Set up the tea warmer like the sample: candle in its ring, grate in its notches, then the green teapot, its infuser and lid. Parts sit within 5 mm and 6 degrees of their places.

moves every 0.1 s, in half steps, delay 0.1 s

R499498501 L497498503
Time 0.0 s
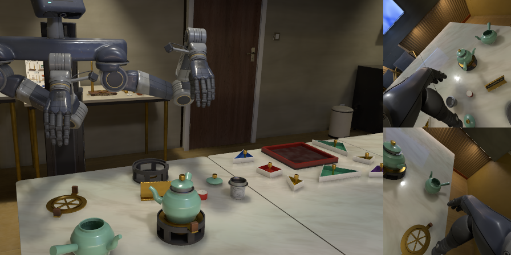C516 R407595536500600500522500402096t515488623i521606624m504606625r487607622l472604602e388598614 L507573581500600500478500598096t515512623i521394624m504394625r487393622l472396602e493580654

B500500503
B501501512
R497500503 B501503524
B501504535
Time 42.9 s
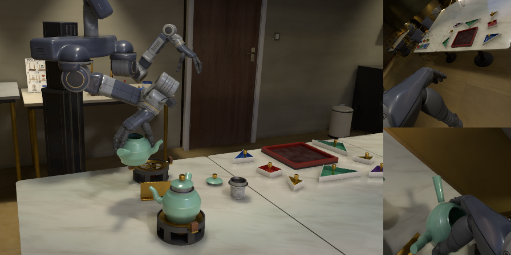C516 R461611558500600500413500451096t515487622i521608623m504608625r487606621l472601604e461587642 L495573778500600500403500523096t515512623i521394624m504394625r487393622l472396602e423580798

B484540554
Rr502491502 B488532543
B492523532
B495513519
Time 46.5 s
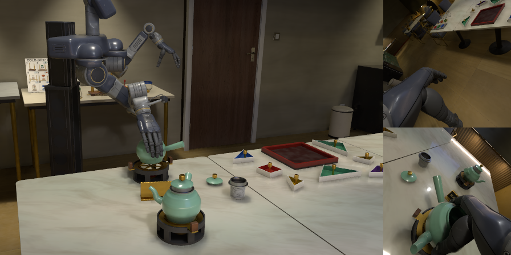C516 R468627602503600503548501412096t515487622i521608623m504607626r487606622l472601604e442607691 L468573821500600500400500503096t515512623i521394624m504394625r487393622l472396602e394580825

hold
R498504499500500500500
R498510499499500502500
R498512499
R498514499
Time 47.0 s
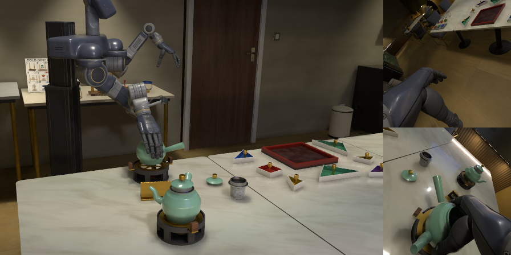C516 R468628602502600502548501412096t515487622i521608623m504607626r487606622l472601604e441608691 L468573821500600500400500503096t515512623i521394624m504394625r487393622l472396602e394580825

R498514499
R497514498
R498510499
R498508499
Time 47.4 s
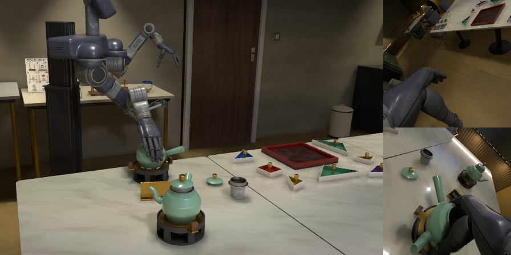C516 R468632602502600502548501412096t515487622i521608623m504607626r487606622l472601604e438610692 L468573821500600500400500503096t515512623i521394624m504394625r487393622l472396602e394580825

hold
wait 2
R497506498t498512503i498489503m501492501r501495501
R497508498t500501500i500500501m500500501r500500501
Rt500499500i500501499m500502499r500502499l500502499
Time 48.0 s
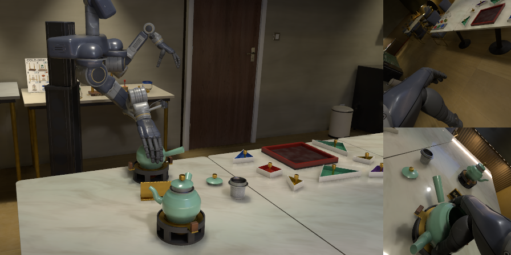C516 R468632602502600502548501412096t515486622i521608623m504607626r487606622l472601604e437610692 L468573821500600500400500503096t515512623i521394624m504394625r487393622l472396602e394580825

R497504498t500499499i500503498m500503498r500503498l500503498
R497492498t500498499i500503498m500504497r500503498l500505497
R498476499t500496498i500508495m500507495r500507496l500509494e519484500
R502450497500498500500t500489493i499513491m500513490r501512492l499516488e537472493
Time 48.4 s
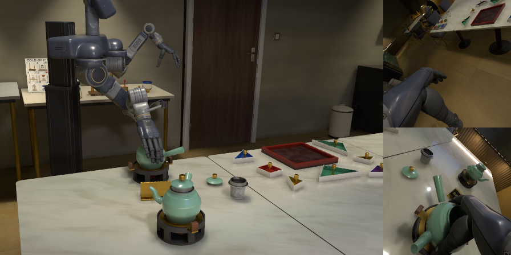C516 R468632602502600502548501412096t515481620i522611621m504611624r487609620l472603602e438610692 L468573821500600500400500503096t515512623i521394624m504394625r487393622l472396602e394580825

R514430492i499510493m500510493r500509494l499513490e555462483
R548434476500494500500t499493495i500504497m500505496r500508495e570456466
R582448459500488500500t499499498l500501499e574454452
R600468449499486502500t500501500e564458446
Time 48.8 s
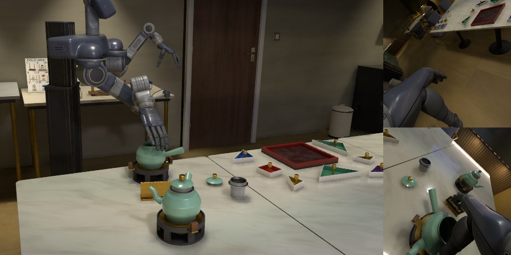C516 R473619600502600502550501414096t515471614i521622614m504622616r487620614l471618591e450602688 L468573821500600500400500503096t515512623i521394624m504394625r487393622l472396602e394580825

R606482446499486502500e553466446
R608494447498486499500e543472442
R610502448499486497500e537472443
R610508448499486497500
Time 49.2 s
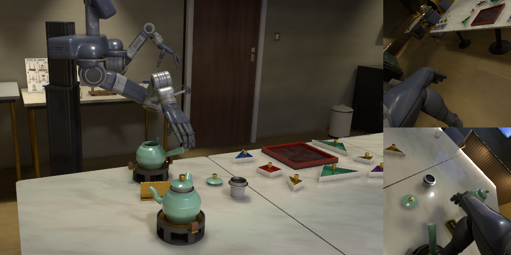C516 R496614589500600502559502420096t515472614i521621614m504621616r487622612l471618591e462594675 L469573821500600500400500503096t515512623i521394624m504394625r487393622l472396602e394580825

R610514448499486497500
R610522448498486499500
R609530450498486499500
R605538452499486497500e515476422
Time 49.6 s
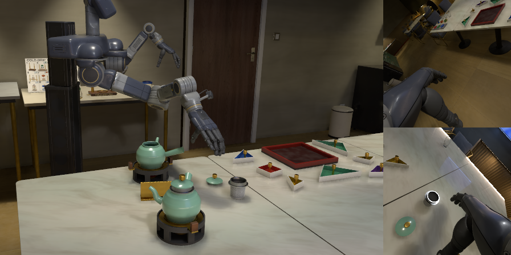C516 R521617577499600501568502427096t515472614i521621614m504621616r487622612l471618591e469589659 L468573821500600500400500503096t515512623i521394624m504394625r487393622l472396602e394580825

R598548455500486496500
R581554463500488496500
R560560476499492497500
R533550488499494497500
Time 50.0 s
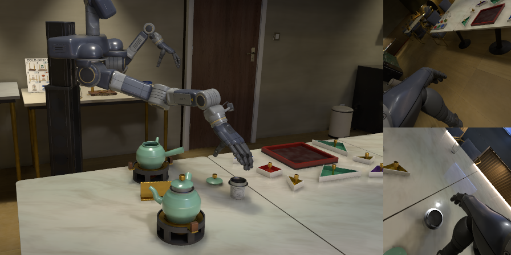C516 R542626567499600501575502434096t515472614i521621614m504621616r487622612l471618591e471584640 L468573821500600500400500503096t515512623i521394624m504394625r487393622l472396602e394581825

R514536497
R503520502
hold
hold
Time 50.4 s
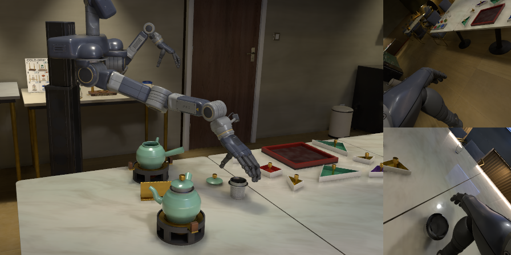C516 R547634565499600500577501436096t515472614i521621614m504621616r487622612l471618591e470585634 L468573820500600500400500503096t515512623i521394624m504394625r487393622l472396602e394580825

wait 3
Ri500499501
Rt500503503i501496504m501498502r500492503l501499501
Rt500508506i501490507m501493505r500459504l501482511
Rt499513508i502489508m502488508r501425480l505442510
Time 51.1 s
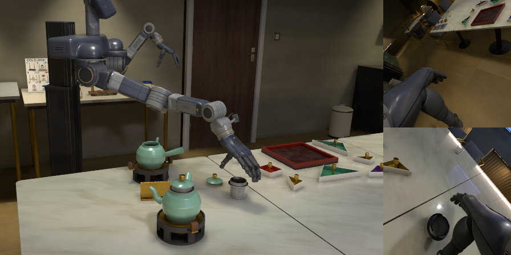C516 R547634566500600500577500436096t515473615i522620616m504621616r487621613l471618592e470585634 L468573820500600500400500503096t515512623i521394624m504394625r487393622l472396602e394580825

Rt503512506i502489506m502487507r502430455l507424483
Rt500509504m501491505l506443459
Rl503475462
Rr501499490l500497479
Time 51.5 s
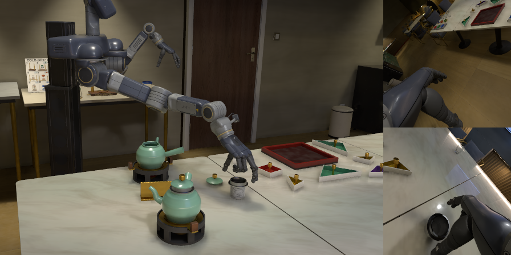C516 R547634566500600500577501436096t516486622i524607624m506608624r489541578l478542582e470585634 L468573820500600500400500503096t515512623i521394624m504394625r487393622l472396602e394580825

Rl501500496
R497502501t500506501i500491501m500495500r501500495l501500495
R497510501l501500497
R496512502t500507501i500492501m500495500
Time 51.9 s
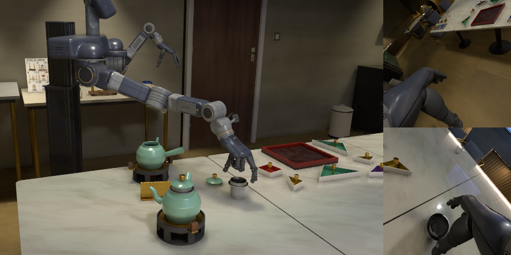C516 R547635566500600500577501436096t515489623i524604624m506606625r490540568l479539562e470585635 L468573820500600500400500503096t515512623i521394624m504394625r487393622l472396602e394580825

Rt500505501i500494500m500495500
Ri500494500m500495500
Ri500494500m500495500
Ri500494500m500495500
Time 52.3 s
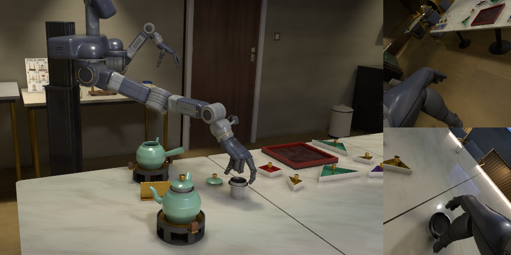C516 R547636566500600500577501436085t515496624i524593625m506599625r490540566l479539560e470586635 L468573820500600500400500503096t515512623i521394624m504394625r487393622l472396602e394580825

Ri500494500m500495500
R498504499t500500499i500494500m500495500
R498514499t500502499i500494500m500495500
R498518499t500503499i500494500m500495500
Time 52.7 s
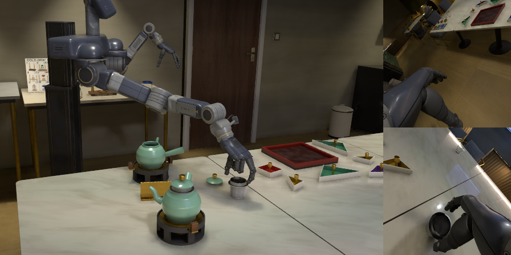C516 R547637566500600500577501436078t515497625i524586625m506593625r490540566l479539560e470586635 L468573821500600500400500503096t515512623i521394624m504394625r487393622l472396602e394580825

R498516499t500504500i500495500m500495500
R498510499t500505500i500495500m500495500
R497506501t500506500i500495500m500495500
R497504501t500505500i500495500m500495500
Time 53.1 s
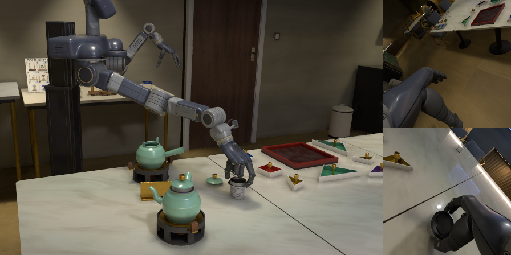C516 R547640566500600500577500436067t515501624i524580625m506587625r490540566l479539560e469588634 L468573820500600500400500503096t515512623i521394624m504394625r487393622l472396602e394580825

Rt500505500i500495500m500495500
R497504501500500500500t500506500i500495500m500495500
Ri500495500m500495500
Rt500506500i499500500m501495500
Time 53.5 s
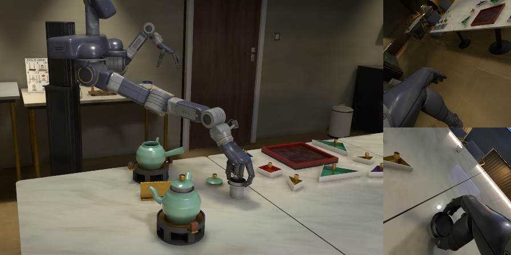C516 R547640566500600500577500436057t515507624i524577625m506581625r490540566l479539560e469588634 L468573821500600500400500503096t515512623i521394624m504394625r487393622l472396602e394580825

Rt500501500m501495500
Rt500505500i499497500m500498499
R497504501t501513499i499493499m500494498r500501498l500501498
R497496501t501521498i499489498m500491497r500500497l501500497
R496484500t501522498m500490498l501500497
R493458500500504500500t501522497i499489498m500488497r500500497l501500497
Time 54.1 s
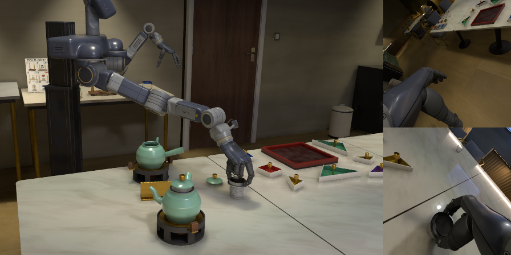C516 R547640566500600500577500436053t515509624i523576625m506579625r490540564l479539558e469588634 L468573821500600500400500503096t515512623i521394624m504394625r487393622l472396602e394580825

R485428505500510500500r500500497e512476526
R468408513500518500500l500500498e514474546
R446402523500522500500r500500497l500500498e510484563
R427408530500524500500e505492571 L497500501
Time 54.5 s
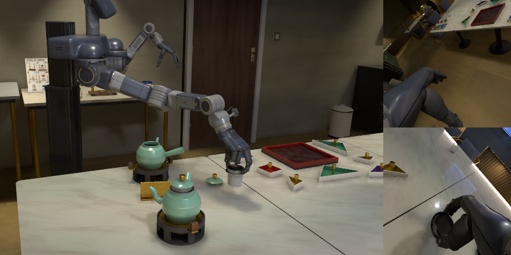C516 R543626567500600500572500430053t515510624i524576625m506579625r491540561l479539555e471584641 L468573820500600500400500503096t515512623i521394624m504394625r487393622l472396602e393580825

R411422537502526501500r499500497l500501498e499498574
R402434540502526501500e492504573
R394446542502526501500e488508568
R390454545501526503500r500501499l500501499e484510568
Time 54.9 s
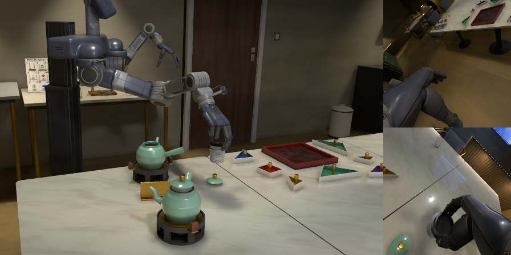C516 R525609575501600500557499418053t515510624i524576625m506579625r490540558l479540553e471584657 L468573821500600500400500503096t515512623i521394624m504394625r487393622l472396602e393580825

R390462545501526503500e481512561
R387470545501526503500e478514555
R384478546501526503500r500501499l500501499e475516552
R383486548502526501500e471520550
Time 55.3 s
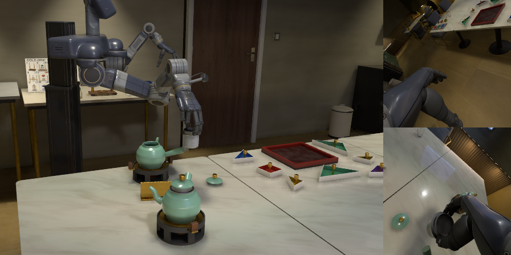C516 R501600585501600500540499408053t515510624i524576625m506579625r490541557l478541552e467587672 L468573821500600500400500503096t515512623i521394624m504394625r487393622l472396602e394580825

R383492548502526501500e469522547
R389502542501524503500m499488497r500502499e468526541
R404512537501522503500e465530534
R427518527501518503500e467530527
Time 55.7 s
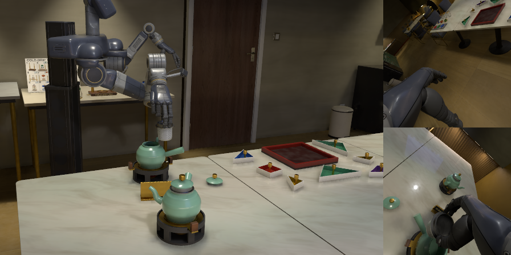C516 R477598596501600500522500402053t515510624i524576625m506579625r490542556l478542551e460592682 L468573821500600500400500503096t515512623i521394624m504394625r487393622l472396602e394580825

R456520515501510503500
R477516507502504501500
R490508501502502501500
hold
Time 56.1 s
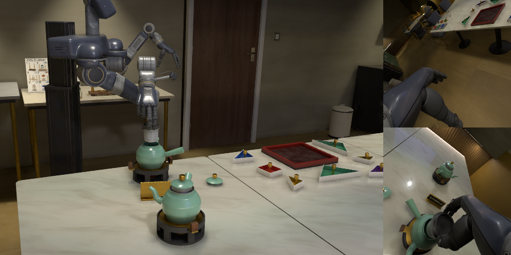C516 R466602601501600500513500401053t515510624i523576625m506579625r490543556l478542551e454597687 L468573821500600500400500503096t515512623i521394624m504394625r487393622l472396602e394580825

hold
hold
R500502496499500502500
R501504494497500501500
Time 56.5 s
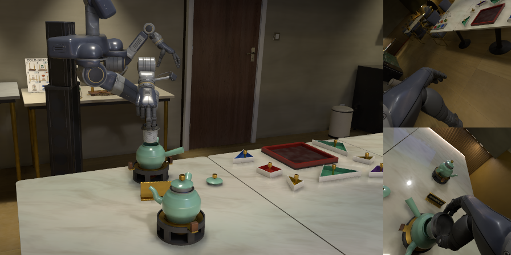C516 R466602601500600500512500401053t515510624i523576625m506579625r490543556l478542551e454597687 L468573821500600500400500503096t515512623i521394624m504394625r487393622l472396602e394580825

R501506494497500501500
R500508496
R499516497
R499526497
